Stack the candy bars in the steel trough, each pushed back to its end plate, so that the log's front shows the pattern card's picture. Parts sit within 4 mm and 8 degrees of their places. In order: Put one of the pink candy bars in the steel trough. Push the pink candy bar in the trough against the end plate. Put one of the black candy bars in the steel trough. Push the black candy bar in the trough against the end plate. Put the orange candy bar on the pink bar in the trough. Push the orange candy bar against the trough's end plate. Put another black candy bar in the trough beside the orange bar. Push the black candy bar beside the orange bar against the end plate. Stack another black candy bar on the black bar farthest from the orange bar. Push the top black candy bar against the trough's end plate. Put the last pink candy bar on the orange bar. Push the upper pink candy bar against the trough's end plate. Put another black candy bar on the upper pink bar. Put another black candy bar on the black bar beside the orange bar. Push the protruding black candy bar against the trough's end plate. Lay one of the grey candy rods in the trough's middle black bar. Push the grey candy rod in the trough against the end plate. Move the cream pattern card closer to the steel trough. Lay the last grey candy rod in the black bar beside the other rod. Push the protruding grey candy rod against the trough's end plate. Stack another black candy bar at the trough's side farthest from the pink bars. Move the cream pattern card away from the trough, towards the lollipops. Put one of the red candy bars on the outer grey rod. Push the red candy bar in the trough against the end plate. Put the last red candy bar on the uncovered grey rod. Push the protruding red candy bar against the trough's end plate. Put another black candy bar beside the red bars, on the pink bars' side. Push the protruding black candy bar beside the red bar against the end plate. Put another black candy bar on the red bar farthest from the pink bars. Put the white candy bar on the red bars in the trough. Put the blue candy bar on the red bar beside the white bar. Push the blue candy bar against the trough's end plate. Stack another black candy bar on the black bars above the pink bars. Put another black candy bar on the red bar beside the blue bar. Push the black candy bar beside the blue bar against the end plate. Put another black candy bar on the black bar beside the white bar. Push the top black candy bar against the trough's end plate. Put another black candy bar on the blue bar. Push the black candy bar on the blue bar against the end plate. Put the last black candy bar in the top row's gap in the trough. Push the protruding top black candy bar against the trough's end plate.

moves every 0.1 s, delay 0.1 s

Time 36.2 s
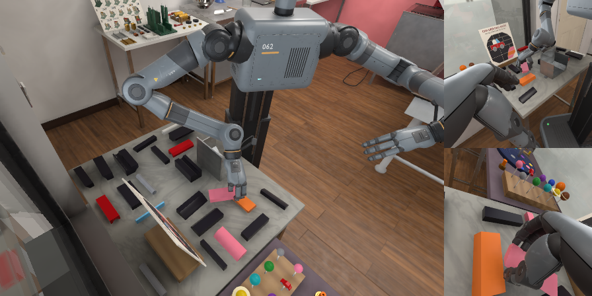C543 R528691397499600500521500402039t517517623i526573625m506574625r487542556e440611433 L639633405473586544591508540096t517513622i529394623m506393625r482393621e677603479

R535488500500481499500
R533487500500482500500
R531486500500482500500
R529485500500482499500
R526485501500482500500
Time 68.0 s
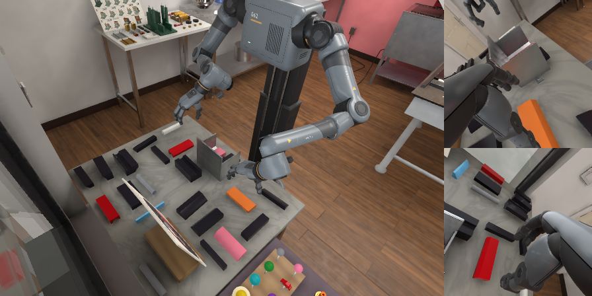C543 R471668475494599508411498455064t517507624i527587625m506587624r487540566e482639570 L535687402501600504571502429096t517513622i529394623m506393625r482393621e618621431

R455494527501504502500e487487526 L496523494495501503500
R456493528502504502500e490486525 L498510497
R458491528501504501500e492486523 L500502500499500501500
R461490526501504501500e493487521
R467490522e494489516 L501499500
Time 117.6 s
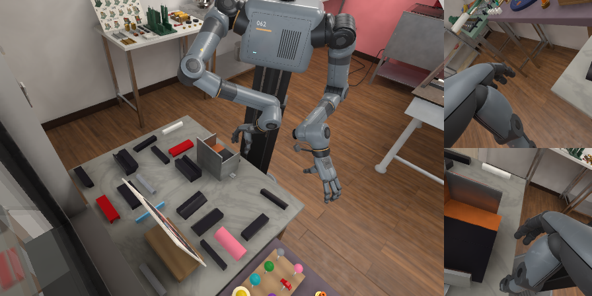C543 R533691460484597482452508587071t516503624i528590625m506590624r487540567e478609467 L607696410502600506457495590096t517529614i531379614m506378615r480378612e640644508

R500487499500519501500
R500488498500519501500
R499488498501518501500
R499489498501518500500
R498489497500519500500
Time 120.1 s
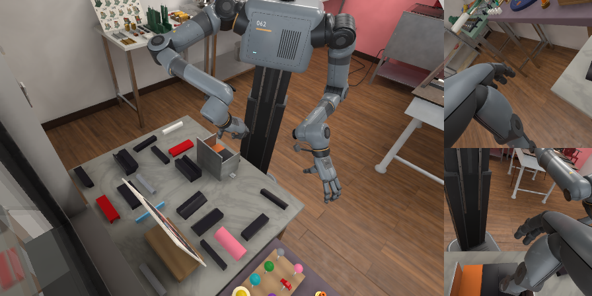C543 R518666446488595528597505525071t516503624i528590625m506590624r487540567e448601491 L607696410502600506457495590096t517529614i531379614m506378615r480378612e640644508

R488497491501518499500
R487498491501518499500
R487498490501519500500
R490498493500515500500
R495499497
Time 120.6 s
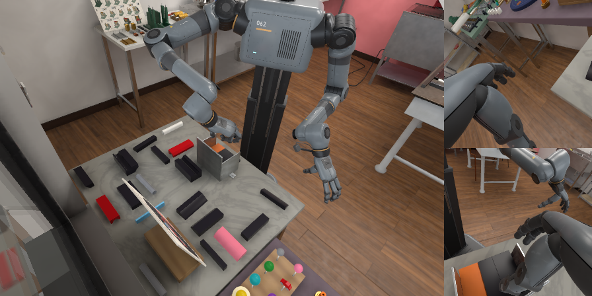C543 R511664441500595533599504489071t516503624i528590625m506590624r487540567e443598499 L607696410502600506457495590096t517529614i531379614m506378615r480378612e640644508

R499500500500501500500
hold
hold
R495500496500508500500
R488500492501516499500
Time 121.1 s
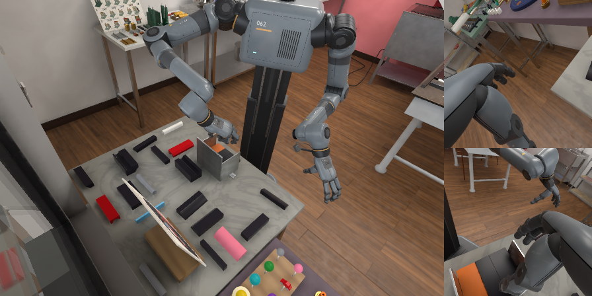C543 R510664441502595532598504483071t516503624i528590625m506590624r487540567e443598501 L607696410502600506457495590096t517529614i531379614m506378615r480378612e640644508

R485500492501519499500
R485500492500519499500
R487501491500519499500
R487502491501519499500
R486503492501519500500
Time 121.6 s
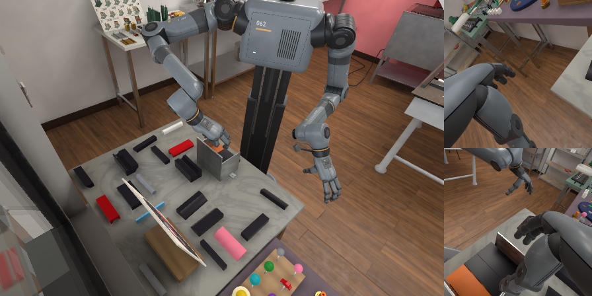C543 R503664436514594531587503451071t516503624i528590625m506590624r487540567e440596509 L607695410502600506457496590096t517529614i531379614m506378615r480378612e640644508

R486503493500518500500
R486503493500519499500
R486504493500519499500
R486505493500518499500e497493510
R487506495500518499500
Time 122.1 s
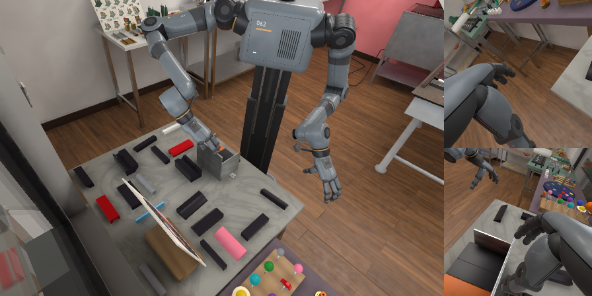C543 R496666431525594525564503423071t516503624i528590625m506590624r487540567e438593516 L607695410502600506457496590096t517529614i531379614m506378615r480378612e640644508

R487506495500519499500
R488507496500519499500
R488507496500518500500
R489507497500516500500
R490508498500515499500
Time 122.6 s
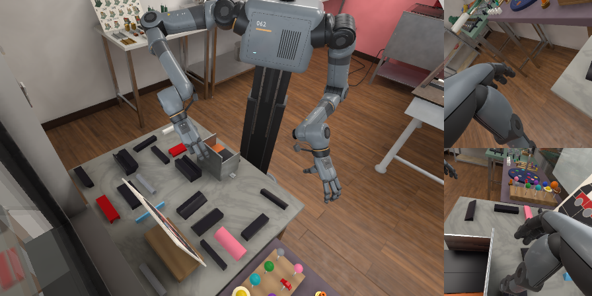C543 R489670428534593514533503406071t516503624i528590625m506590624r487540567e437591522 L607695410502600506457495590096t517529614i531379614m506378615r480378612e640645508

R491508499499514499500
R492507499499514500500
R492507500500514499500
R492508501500514499500
R492509500500515500500
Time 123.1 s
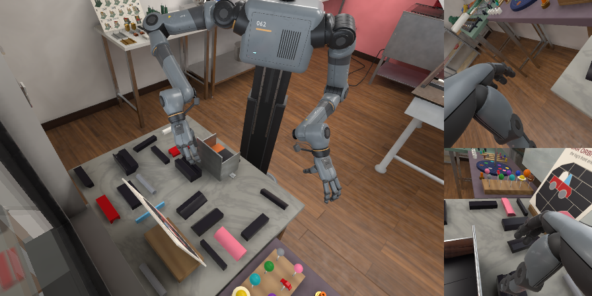C543 R484674427538593504506502400071t516503624i528590625m506590624r487540567e437594528 L607696410502600506457495590096t517529614i531379614m506378615r480378612e640645508

R493510501499516500500
R493511502499517499500
R492512504499518499500
R492513505500518500500
R493515506500519500500
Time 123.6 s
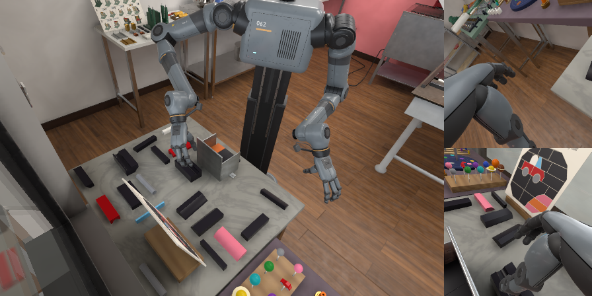C543 R480679428538592491475501403071t516503624i528590625m506590624r487540567e443608538 L607696410502600506457495590096t517529614i531379614m506378615r480378612e640645508

R494515506499519499500
R495515508499519499500
R496515510499519500500e528527518
R497516511499518500500
R498514510499516500500
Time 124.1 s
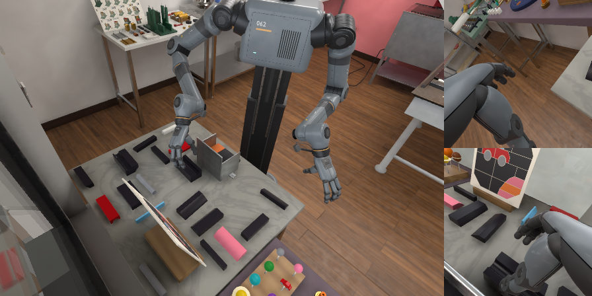C543 R476687432533591477442501419071t516503624i528590625m506590624r487540567e457624549 L607696410502600506457495590096t517529614i531379614m506378615r480378612e640645508

R499512509500513500500
R499510508500511500500
R500506505500506500500
hold
hold
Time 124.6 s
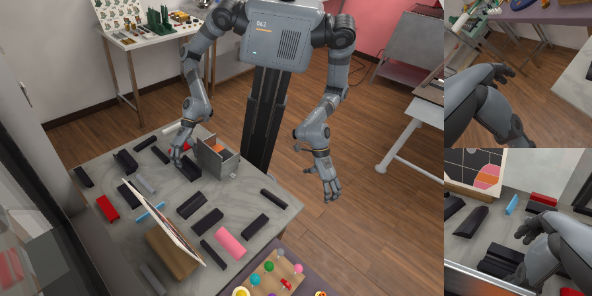C543 R475693436527591469425500434071t516503624i528590625m506590624r487540567e469632554 L607696410502600506457495590096t517529614i531379614m506378615r480378612e640645508

R499509499
R499518499500499501500
R500521500
R500520500t501502500i500499500m500497500
R500516500t501504500i500497500m500495500
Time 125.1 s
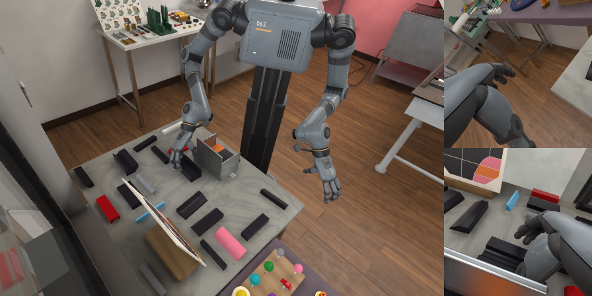C543 R475699436527591470426500433071t516503624i528590625m506590624r487540567e471634553 L607696410502600506457496590096t517529614i531379614m506378615r480378612e640645508

R500512500m500495500
R500506500t500504500i500497500m500495500
Rt500504500i500497500m500495500
Rt500504500i500497500m500495500
Rt500504500i500497500m500495500
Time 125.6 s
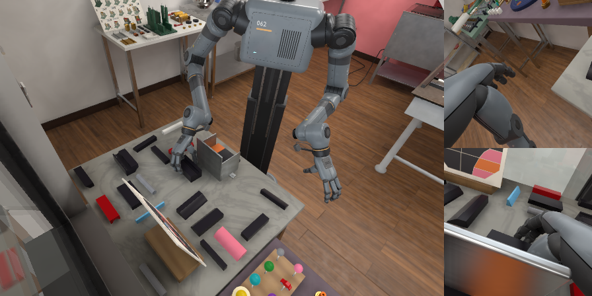C543 R475704436526592469426498433061t517507624i527587625m506584624r487540567e473636552 L607695410502600506457496590096t517529614i531379614m506378615r480378612e640645508

Rt500499500i500497500m500495500
Ri500496500m500501500
Rm500501500
Ri500496500
Ri500495500
Rt500505500i500498500m500498500
Rt501517499i500493499m500492499r500500498
Rt501528496i499488498m500487497r500500497
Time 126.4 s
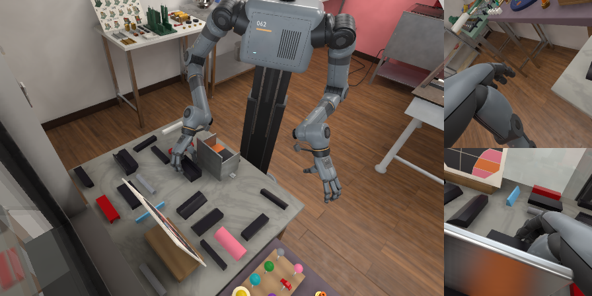C543 R475704436525592470426498433056t517509624i527581625m506581625r487540566e474636552 L607695410502600506457496590096t517529614i531379614m506378615r480378612e640645508

R500503501t502531495i499485498m500486497
R500493501t502532494i499484497m500485496r500500497e492494502
R500483501500499498500i499484497m500485496r500500497
R499479496499494499500r500500497
R498484493500489499500t504532494r500500497
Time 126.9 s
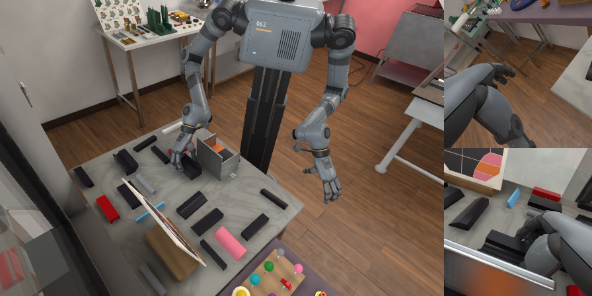C543 R475700436527592471427500432052t516511624i526579625m506580624r487541562e471634553 L607696410502600506457495590096t517529614i531379614m506378615r480378612e640645508

R499487485500485499500
R501490478500482500500r500500497
R504491473500481500500
R508492472500481500500
R512492472500481500500r500501498
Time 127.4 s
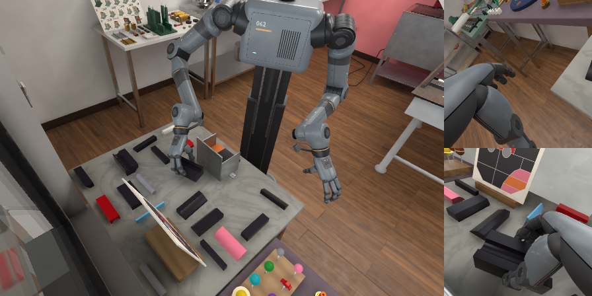C543 R476695425536591481452500412052t516511624i526579625m506580624r487541558e456625542 L607695410502600506457496590096t517529614i531379614m506378615r480378612e640645508

R515492473500482500500
R519493474500482500500
R523494476500481500500r500502499
R525495479500482500500
R526497481500483500500
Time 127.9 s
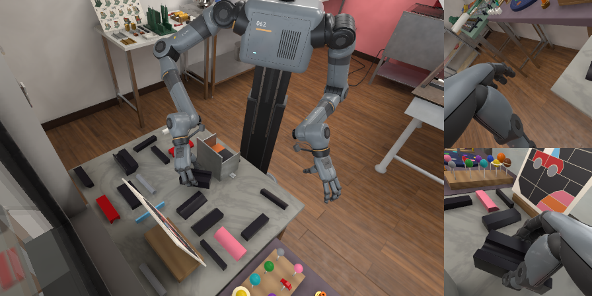C543 R487692411540591495486501401052t516511624i526579625m506580624r486542556e447616520 L607696410502600506457496590096t517529614i531379614m506378615r480378612e640645508

R529498485500483500500
R530498488500483500500e502482461
R529499490500484500500e504483464
R527500492499485500500e507487468
R527500495499486500500t505532493e508490472
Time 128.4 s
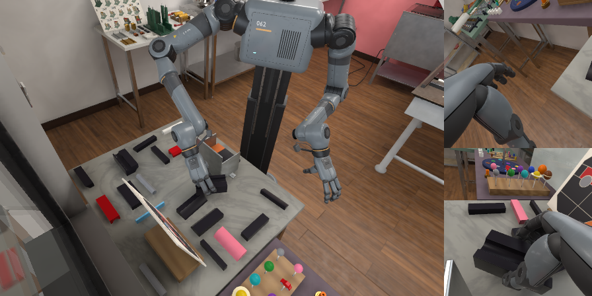C543 R502693404540591508518501402052t516511624i526579625m506580624r486543556e447607499 L607696410502600506457496590096t517529614i531379614m506378615r480378612e640645508

R525500496500487501500
R525501498500487500500
R525502499500486500500
R524502500500485500500
R524502501500485500500
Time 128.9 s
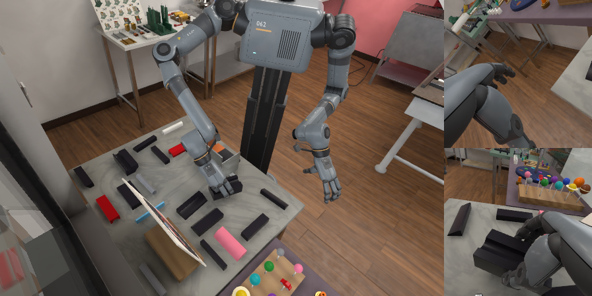C543 R516694403537591518543500410052t517511624i527580625m506580624r486543556e453605486 L607696410502600506457496590096t517529614i531379614m506378615r480378612e640645508

R522501502499485500500
R518501503499485500500
R514501503500486500500
R510501503500489500500
R504500502500494500500
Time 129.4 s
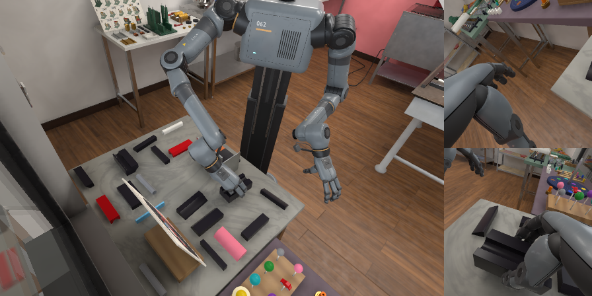C543 R526696405531591527566500425052t517511623i527580625m506580624r486543556e461610480 L607696410502600506457496590096t517529614i531379614m506378615r480378612e640645508

R500499501
R500498500
hold
R500500500
R500507501e503501498
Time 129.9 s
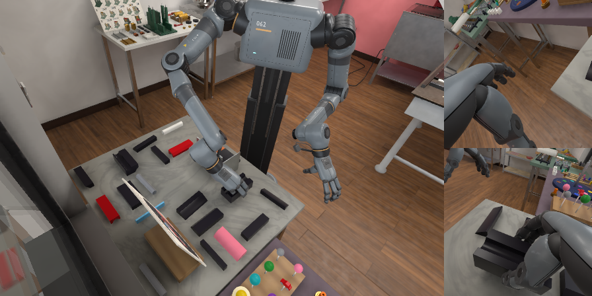C543 R527696405530591528569500427052t517511623i527580625m506580624r486543556e463611479 L607696410502600506457496590096t517529614i531379614m506378615r480378612e640645508

R500513501
R500514501
R500513501
R500507501
hold
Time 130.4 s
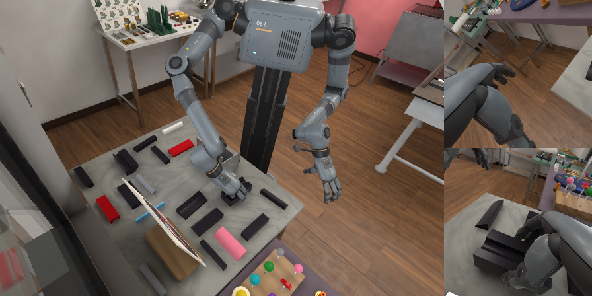C543 R527703405530591528569500427052t517511623i527580625m506580624r486543556e466614479 L607696410502600506457495590096t517529614i531379614m506378615r480378612e640645508

hold
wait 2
R500500500500500501500
R501502500
R501504500
R500505501
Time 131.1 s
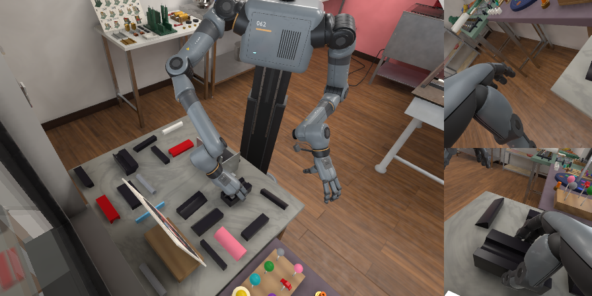C543 R527704405529592528569500427052t517511623i527580625m506580624r486543556e467614478 L607696410502600506457495590096t517529614i531379614m506378615r480378612e640645508

R500499500
hold
R500499500
hold
hold
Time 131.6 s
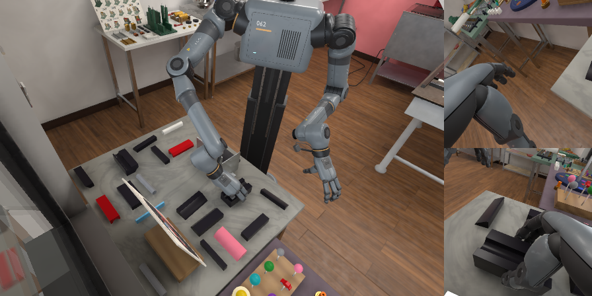C543 R527704405529592528569500427052t517511623i527579624m506579624r486543556e467615479 L607696410502600506457495590096t517529614i531379614m506378615r480378612e640645508

hold
R500500500t502529495i499486498m500486497
R500500500t501513499i500494500m500494499
Rt500499500i500501500m500501500
Ri500501500
Rt500499500i500502500m500502500
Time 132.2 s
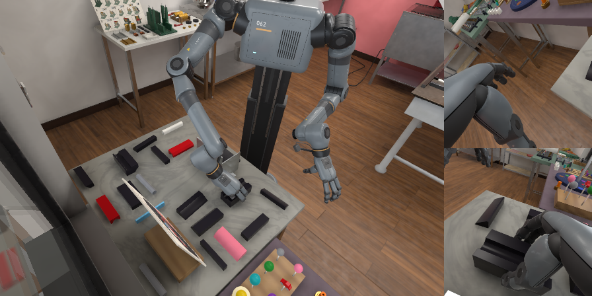C543 R527704406529592528569500427055t517508624i527580625m506580624r486543556e467615479 L607696410502600506457496590096t517529614i531379614m506378615r480378612e640645508

Rt500499500i500502500m500502500
Rt500497500i500504500m500504500
Rt500493500i501509500m500509500r500498504
Rt500494500r500499505
Rt500497500r500499505
Rr500499504
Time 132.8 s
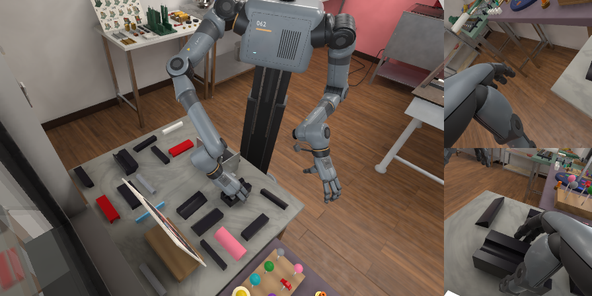C543 R527704406529592528569500427071t517501624i527590625m506589624r487542560e467615479 L607696410502600506457496590096t517529614i531379614m506378615r480378612e640645508

Rt500501500r500499504
Rt500501500r500499504
Rt500501500r500500505
Rr500500506
R500493500r500500506
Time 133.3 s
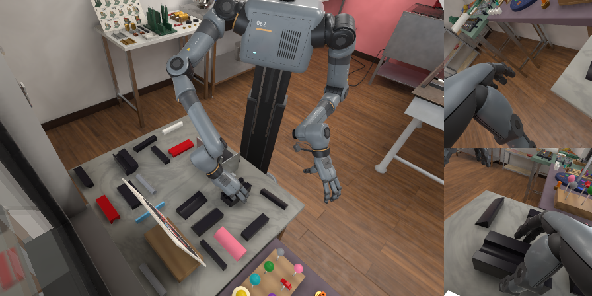C543 R527704406529592528569500427071t517502624i528590625m506590624r487540566e467615479 L607696410502600506457496590096t517529614i531379614m506378615r480378612e640645508

R500483500
R500476500r500500499
R500474501r500500497
R500481501r500500496
R500492500
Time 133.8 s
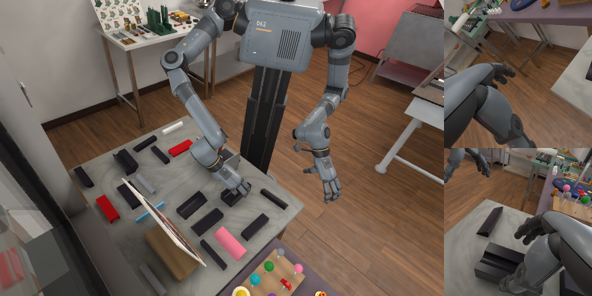C543 R527694406529592528569500427071t517502624i528590625m506590624r487540568e462610480 L607696410502600506457495590096t517529614i531379614m506378615r480378612e640645508

hold
hold
hold
Li500501501
R500500501 Lt500495502i499505504m500503502r501510504
Lt500490505i499509506m500508506r505551501
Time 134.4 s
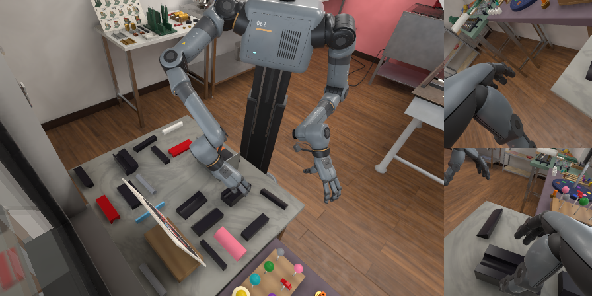C543 R527693405529592528569500427071t517502624i528590625m506590624r487540567e461609480 L607696410502600506457495590096t517529614i531379614m506378615r480378612e640645508

Lt500486507i499513508m500512508r506577475
Lt500488506m500512508r505565455
Li499507504r502533459
Lm500504502r500508479
Lr500502493
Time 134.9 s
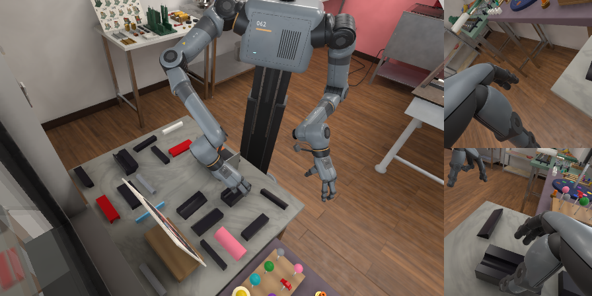C543 R527693406529592528569500427071t517502624i528590625m506590624r487540567e461609480 L607696410502600506457495590096t517514622i529392623m506392624r487458577e640645508

Lt500498501i500501501m500502500r500500494
R493497501500502500500 L499499500500503500500t500493502i499505501m500507500
R482493502501504500500 L499498501500508500500t500489502i499511501m500512500
R472489503501505499500e483489512 L498497502500512500500t500490501i499513501m500512500
R466487506501506499500e480486515 L496497502500514500500i500505500m500510500
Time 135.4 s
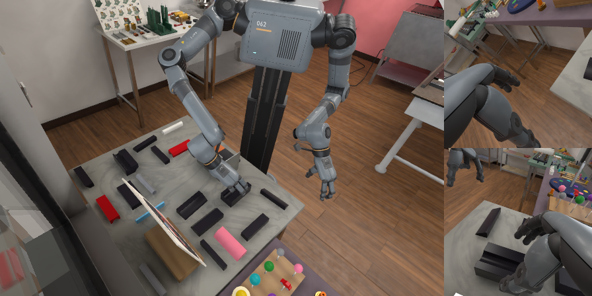C543 R523691406530591527566501425071t517502624i528590625m506590624r487540567e458608482 L607695410502600506463495593091t517507623i528400625m506399625r487460567e642644508

R460485508501507499500 L495497502500516500500t500496500i500504500m500505500
R456485511501508498500 L494497501499518501500t499496500m500503500
R454484513502509498500 L493497501499519501500t500495501m500502500r500500499
R454482515502509498500 L492497502500519500500t499500500i500499500m500501500
R454482517501509499500e481480529 L490497502500519500500t500498500i500501500m500502500
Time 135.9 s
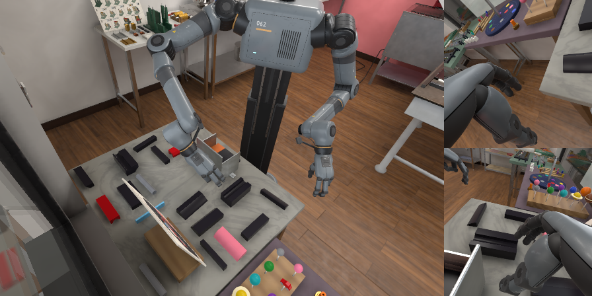C543 R501683411536590524555501416071t517502624i528590625m506590624r487540567e446600494 L604694410503600504494496600073t517498624i528409625m506409625r487460567e651640508

R455482518502508499500e484479528 L488497501500519501500t500490500i500505500m500505500r500500498
R456481519502509498500e486480529 L487498501500519501500t501481500i499509500m500509499r500500497
R457482521501509498500e488481531 L486498501500519500500t500501500i500499500m500498500r500500501
R459483522501508498500e491482529 L484498501500519500500i500496500
R463485522501508498500e494483526 L483498501500519501500
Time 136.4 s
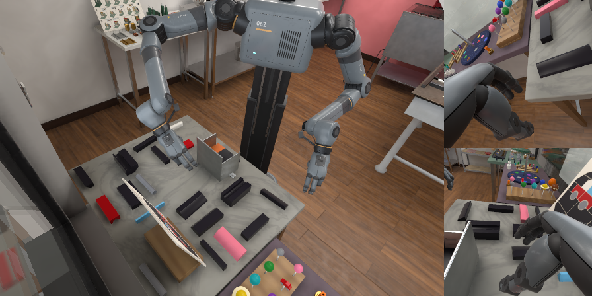C543 R476673421542589519539501408071t517502624i528590625m506590624r487540567e438589511 L597692411504600502530497595054t517486624i527415625m506416624r487460564e660635502

R469490520501507498500e496485522 L481499501500519501500t500505499
R474494518501506499500 L480499501500519501500
R484497511501504499500 L478500501500519501500
R494499504 L477499501500518501500
L476499501500519501500
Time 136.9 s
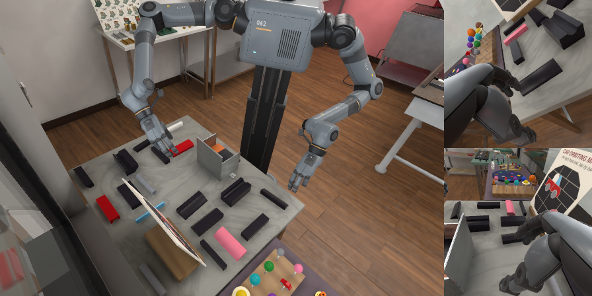C543 R461667431547587515528502404071t517502624i528590625m506590624r487540567e435582522 L586692412504600500563497578071t517497623i528410625m506409625r487460567e665630490

L475500501500519500500
L473500501500519500500
L472500501501519501500
L472500501501519501500
L473500501500519501500
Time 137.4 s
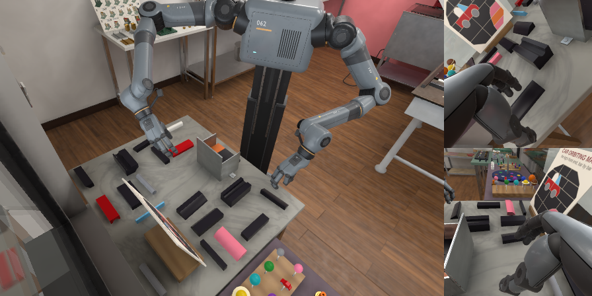C543 R461667431547587515528502404071t517502624i528590625m506590624r487540567e435582522 L571692412503600499587498550071t517497623i528410625m506409625r487460567e663627475

L472499502500519501500
L472500502501519500500
L472500501501519500500
L473500501500519501500
L475500502500519501500
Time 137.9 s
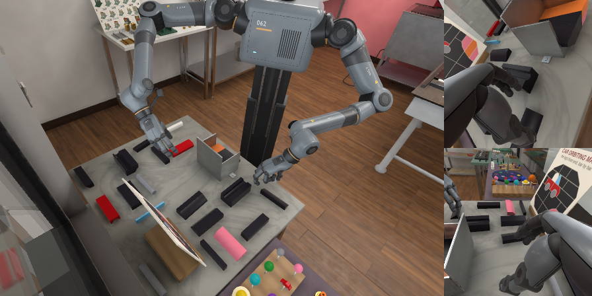C543 R461667431547587515528502404071t517502624i528590625m506590624r487540567e435582522 L556692413502600499599498515071t517497623i528410625m506409625r487460567e655625459

L477500502501518500500
L479500501501519500500
L480500501501519501500
L482500501500519501500
L485500501500519500500
